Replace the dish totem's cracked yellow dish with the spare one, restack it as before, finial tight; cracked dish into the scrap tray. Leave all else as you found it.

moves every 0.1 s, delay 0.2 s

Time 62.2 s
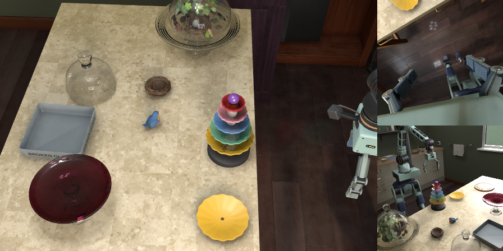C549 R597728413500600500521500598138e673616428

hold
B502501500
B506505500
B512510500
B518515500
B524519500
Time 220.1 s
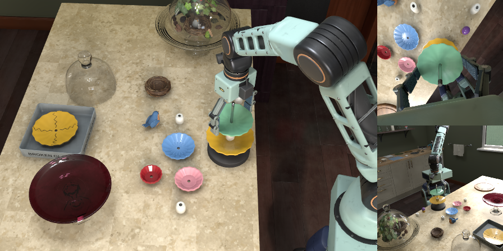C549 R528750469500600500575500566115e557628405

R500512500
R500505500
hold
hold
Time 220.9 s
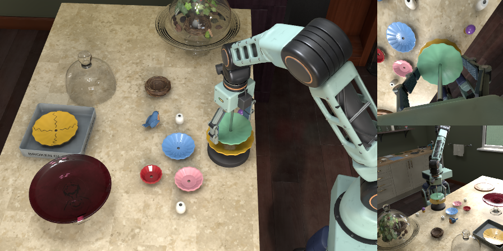C549 R528757469500600500575500566124e555631407

hold
hold
R500495500
R500486500
R500480504
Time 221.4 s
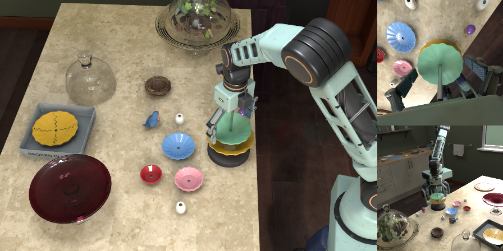C549 R528756469500600500575500566134e555630407

R502480510e504497498
R504487522500500500460
R506496534500500500460
R509504544500500500460
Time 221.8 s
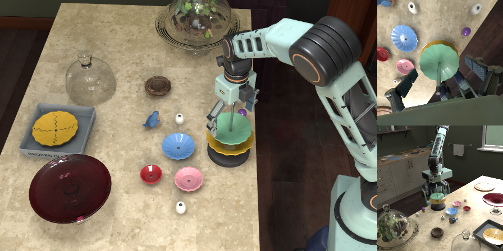C549 R529748472500600500575500567133e557629407

R510507549500500500460
R511507550500500500460
R511507551500500500460
R510508550501500500465e493525535
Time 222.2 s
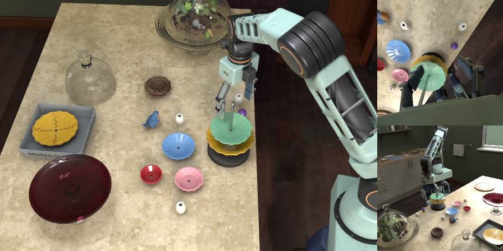C549 R532750492500600500575500567086e553637421

R510510548
R508515540
R506522530
R503524518
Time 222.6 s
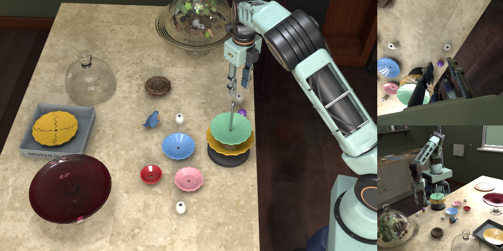C549 R537754513501600499575500567044e551648437

R501520507
R500513502
hold
hold
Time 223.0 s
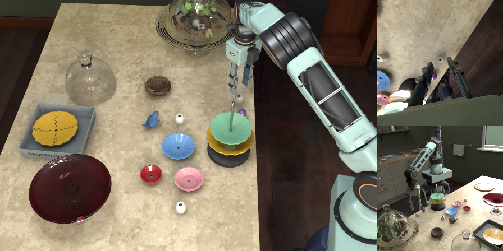C549 R538764520500600500575500567044e550654443

R500499499
hold
R500503500
R500509500
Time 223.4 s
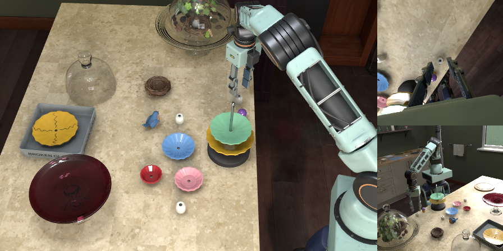C549 R538764520500600500575500567044e550654442

R500516500
R500520500
R500520500
R500515499
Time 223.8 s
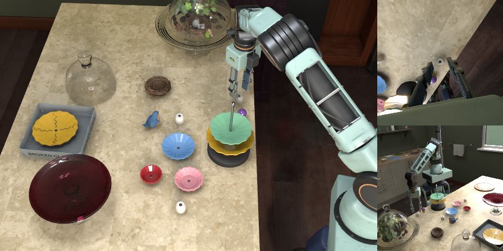C549 R538769520500600500575500566044e549657444

R500508500
R500503500
hold
hold
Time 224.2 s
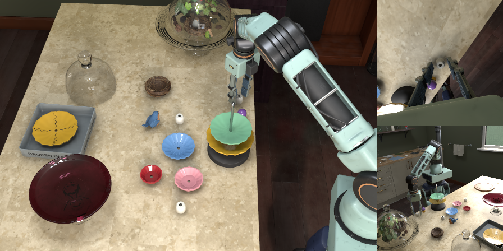C549 R538774520500600500575500566044e549659445

R500500500500500500476
hold
hold
hold
hold
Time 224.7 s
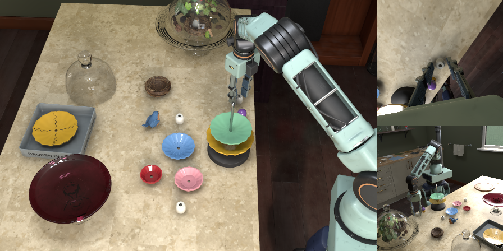C549 R538774520500600500575500566033e549659445

hold
hold
hold
R500492500
R500483499
